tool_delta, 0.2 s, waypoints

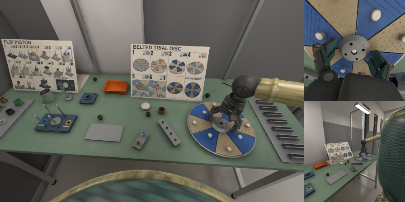R 337 563 386, -1 100 0, 78 1 -62, 100. Base. Head 17 47. Camera 602, 0 73 69, 100 0 0

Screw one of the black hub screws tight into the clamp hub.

R500500488498501500500 E496499
